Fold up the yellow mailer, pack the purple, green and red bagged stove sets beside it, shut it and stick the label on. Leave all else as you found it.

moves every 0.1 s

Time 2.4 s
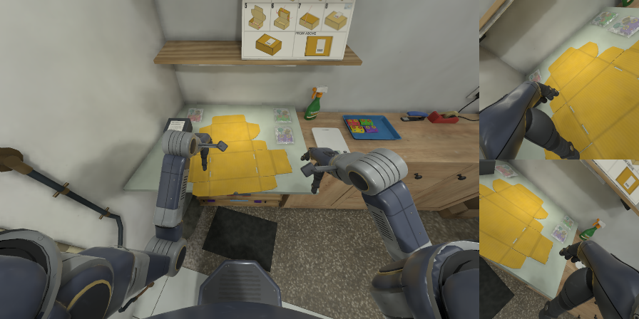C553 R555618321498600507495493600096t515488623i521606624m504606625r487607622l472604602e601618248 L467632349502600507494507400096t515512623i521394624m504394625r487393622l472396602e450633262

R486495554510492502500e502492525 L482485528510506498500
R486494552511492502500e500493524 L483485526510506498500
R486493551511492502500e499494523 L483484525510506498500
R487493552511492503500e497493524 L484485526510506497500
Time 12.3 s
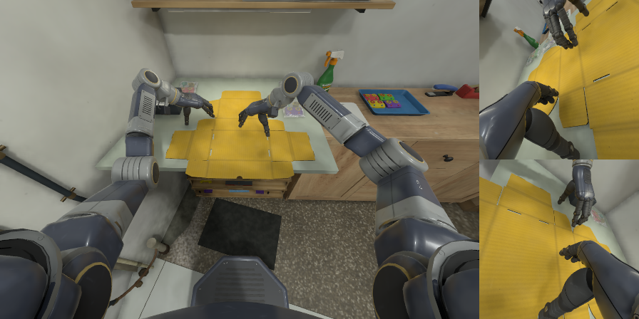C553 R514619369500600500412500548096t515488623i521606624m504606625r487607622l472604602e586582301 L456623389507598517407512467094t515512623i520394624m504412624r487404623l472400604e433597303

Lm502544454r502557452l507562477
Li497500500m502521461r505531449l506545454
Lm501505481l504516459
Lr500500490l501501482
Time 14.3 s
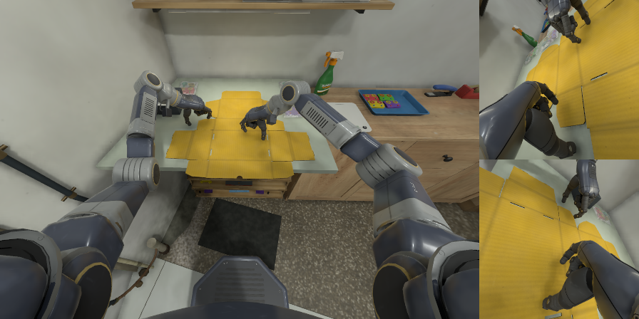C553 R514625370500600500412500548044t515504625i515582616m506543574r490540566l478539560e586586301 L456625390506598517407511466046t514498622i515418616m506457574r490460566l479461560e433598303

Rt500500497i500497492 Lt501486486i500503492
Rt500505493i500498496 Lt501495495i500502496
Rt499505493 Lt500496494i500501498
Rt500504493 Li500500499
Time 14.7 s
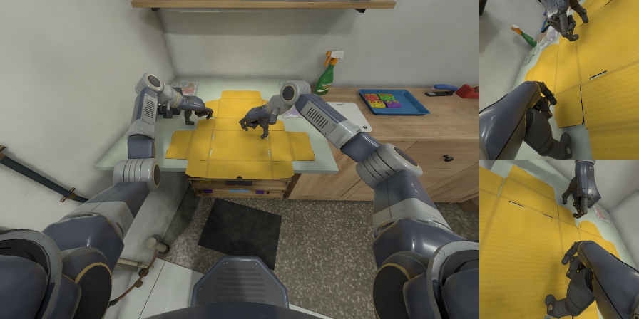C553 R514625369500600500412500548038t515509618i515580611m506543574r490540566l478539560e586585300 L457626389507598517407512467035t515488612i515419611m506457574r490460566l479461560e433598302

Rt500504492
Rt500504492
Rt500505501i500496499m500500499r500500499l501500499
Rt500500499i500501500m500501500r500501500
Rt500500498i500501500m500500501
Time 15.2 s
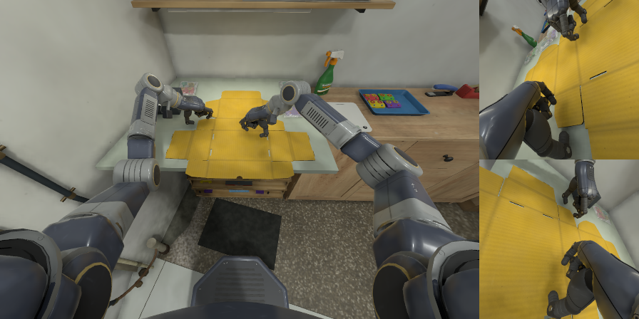C553 R514625369500600500412500548033t515513612i515579610m506544574r490540566l479539559e586585300 L457626389507598517407512467034t515487610i515419610m506457574r490460566l479461560e433599302

Rm500500501
hold
Rl500500501
Rr500499500
hold
R500499498 L501499498
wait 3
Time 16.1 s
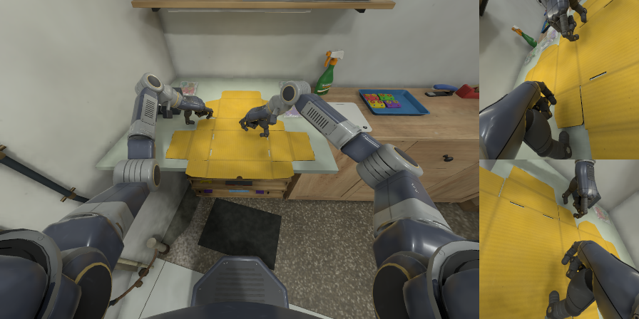C553 R514625369500600500412500548034t515513610i515580610m506544575r490540566l479539560e586586300 L457626389507598517407512467034t515487610i515419610m506457574r490460566l479461560e433599302

R500504498 L501502499
R500510497 L501505498
R500512497 L502506498
R500511498 L502505498
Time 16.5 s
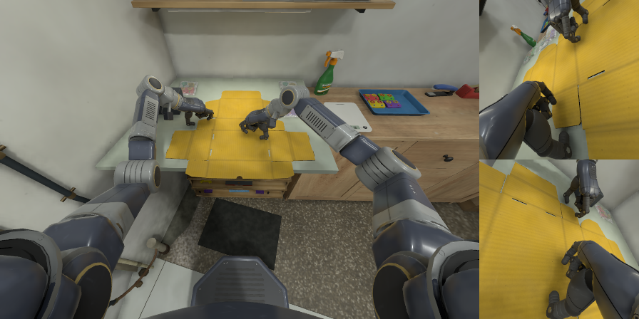C553 R514629369500600500412500548034t515513609i515580610m506544575r490540566l479539560e586588299 L457628389507598517407512467034t515487610i515419610m506457574r490460566l479461560e434600301

R501507499500501500500 L501503498
Lt501500500
R500506499t501500501i500500501
hold
L501501500t501501500
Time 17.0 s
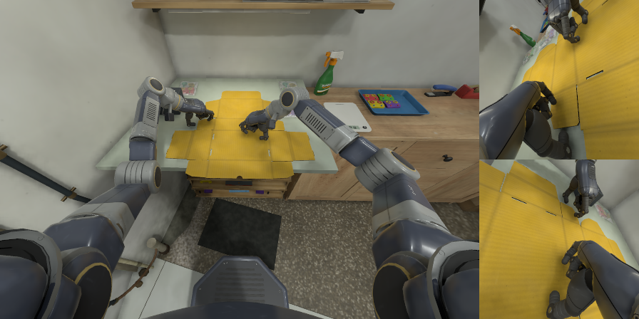C553 R514629369499600500413500548034t515513609i515580610m506544575r490540566l479539560e586588299 L457629389507598517407512467033t515486609i515419610m506457574r490460566l479461560e434600302

L504501499
L507501499
L508501499
L507501500t502501501
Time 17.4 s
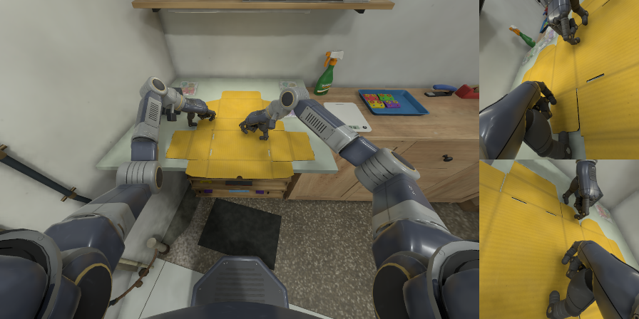C553 R514629369500600500413500548034t515513609i516580610m506544575r490540566l479539560e586588299 L460629389507598517407512467034t515487609i515419610m506457574r490460566l479461560e435600302

Ri499501502 L504499500
Rt502500502 L503498499
L503495499t502499500
L503491499
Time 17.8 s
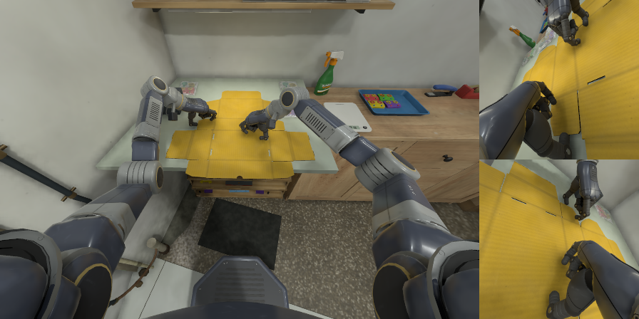C553 R514629369499600500412499548034t515513609i515579610m506544575r490540566l479539560e586588299 L460628389507598517406512467036t515489610i515419610m506457574r490460566l479461560e435600302

L504487500t502498500
L506484500t502497499
Rt502500501 L510481499
Ri499503501 L514479499t502496498
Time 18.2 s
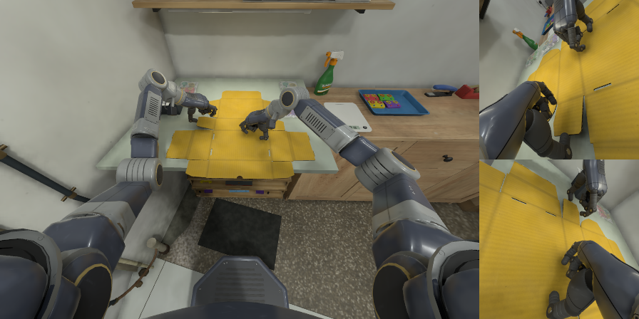C553 R514629369500600500412500548034t515513609i515579610m506544575r490540566l479539560e586588299 L462622389507598517407512467036t515489611i515419610m506457574r490460566l479461560e436598303

L517484499499501498500
L519491499497501495500t503496498
Rt502500501i499503501 L519492500494499492500t499500500
L523490501492498489500
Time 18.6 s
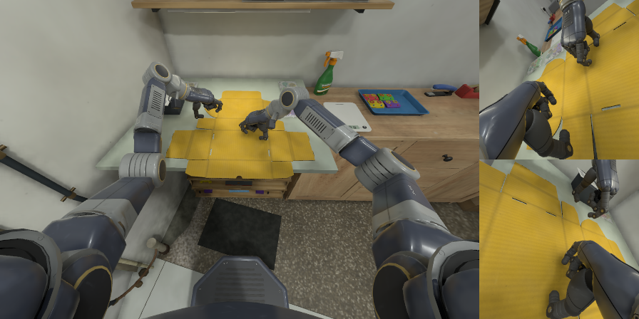C553 R513629369499600500412499548033t515514609i515580610m506544575r490540566l479539560e586588299 L469616389514598512407517466032t517485609i515419610m506457574r490460566l479461560e438595305

Ri499503501 L527492500496496489500t498502501
L528497500501495490500
L527507500504494491500
L523515500505494490500
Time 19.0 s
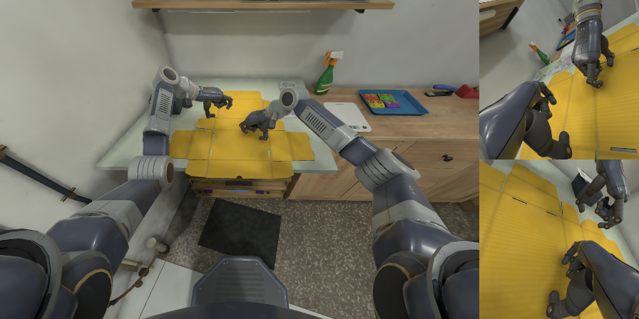C553 R513629369499600500412499548033t515514609i515580610m506544575r490540566l479539560e586588299 L482616390528595512414530460034t515487610i515419610m506457574r490460566l479461560e443599304

L516523499505494490500
L508526500504494492500
Rt502499501 L503517500502496495500
hold
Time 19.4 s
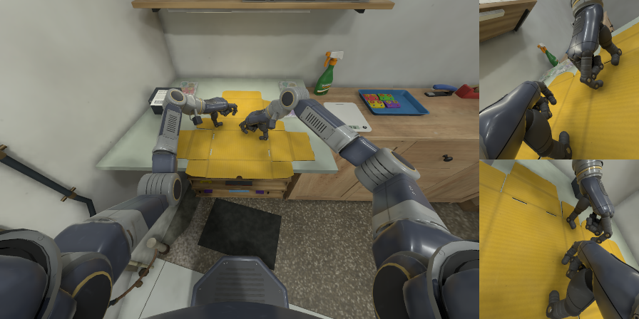C553 R514629369499600500412499548034t515514609i515580610m506544575r490540566l479539560e586588299 L487625390537591520421542455034t515487610i515419610m506457574r490460566l479461560e446609297

L500500500
Ri499504502 L499498500500500501500
L498486500499500503500
L494473500498500505500
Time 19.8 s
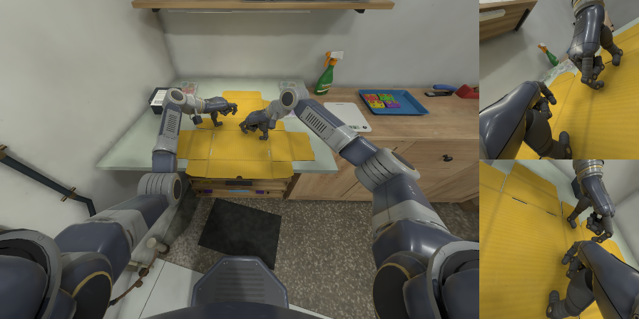C553 R514629369499600500412499548034t515514609i515580610m506544575r490540566l479539560e586588299 L487622390536591520421541455034t515487610i515419610m506457574r490460566l479461560e446608298

L487470500497500506500
L479474500496500507500
L473480500495500507500
Rt502498502 L472485501496500507500
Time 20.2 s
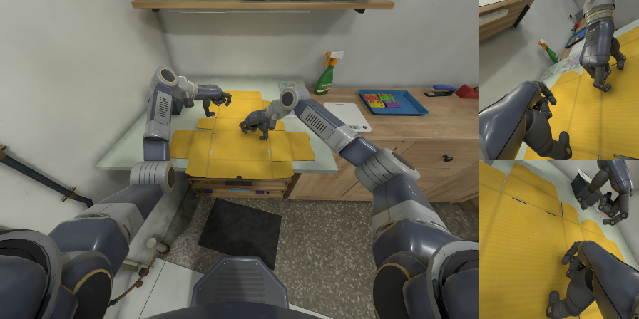C553 R514629369499600500412499548034t515514609i515580610m506544575r490540566l479539560e586588299 L478611390526595514417530453034t515487610i515419610m506457574r490460566l479461560e442600303

L482491500
hold
hold
hold
Rt503498501
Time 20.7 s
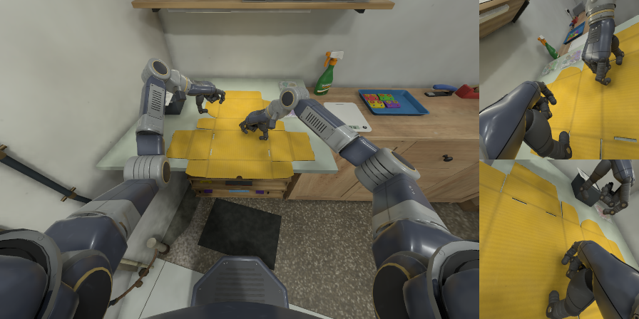C553 R514629369499600500412499548034t515513609i515580611m506544575r490540566l479539560e586588299 L473609390523596513416526452034t515487610i515419610m506457574r490460566l479461560e440597304

Ri499505501
L500501501
hold
hold
hold
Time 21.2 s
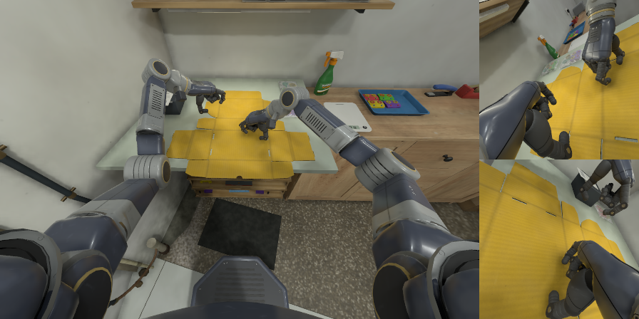C553 R514629369499600500412499548034t516513609i515581610m506544575r490540566l479539560e586588299 L473609390523596513416526452034t515487610i515419610m506457574r490460566l479461560e440597304

R500507498t503498501 L487508498502506507500
R500508498i499504501 L474516497504511513500
L470520498504510512500
R500508498 L473522499504508509500
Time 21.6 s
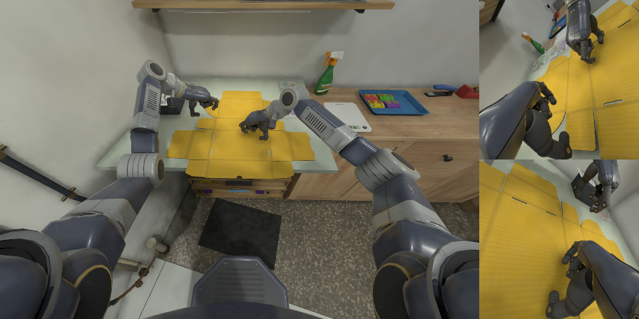C553 R514629369499600500412499548034t516513609i515581610m506544575r490540566l479539560e586588299 L463616390510598516408515465034t515487610i515419610m506457574r490460566l479461560e437596305

R501509498i499503502 L478525499502504505500
L484526499501501502500
L493521500
Rt503498502 L500516500
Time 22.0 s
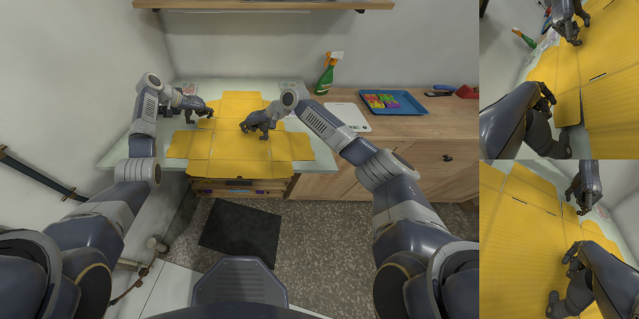C553 R514629369499600501412499548034t516513609i515581610m506544575r490540566l479539560e586588299 L458626390507598517406513468034t515487610i515419610m506457574r490460566l479461560e434598303

L505508500
L507503499
L508500499
L508500499
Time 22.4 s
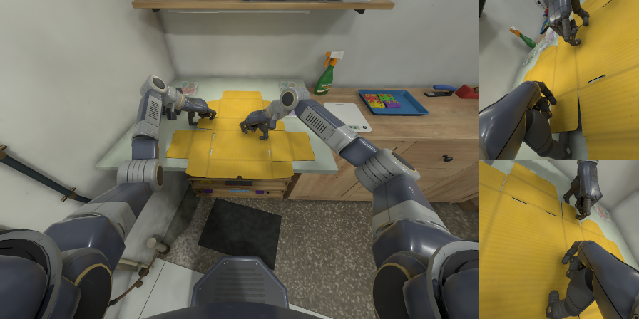C553 R514629369499600501412499548034t516513609i515581610m506544575r490540566l479539560e586588299 L460628390507598517406513467035t515487610i515419610m506457574r490460566l479461560e435599303

L506498500
Ri499502502 L505497500
L505494499t501498499
L506491499
